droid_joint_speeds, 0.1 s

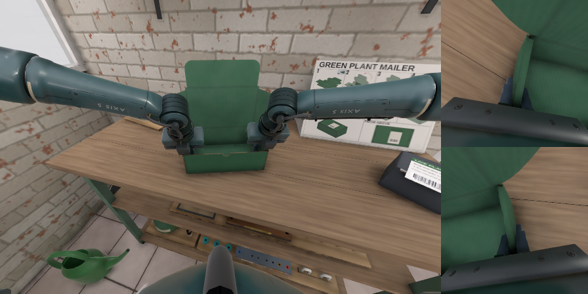R joints 115 36 -114 108 -98 66 -110, 518 -132 33, 43 3 -90, 7 -100 0, 9. L joints 122 26 -124 108 -93 61 -96, 504 108 23, 41 3 -91, 7 -100 -1, 9. Torso joints 260. Base. Head 0 38. Camera 115 0 351, 79 0 -61, 0 -100 0

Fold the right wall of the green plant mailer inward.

[-0.16, -0.01, -0.05, -0.01, -0.17, -0.09, 0.08, 0.95, -0.01, -0.01, 0.00, -0.03, 0.01, 0.00, -0.02, 0.93, 0.000, 0.000, 0.000, 0.00, 0.00, 0.00]
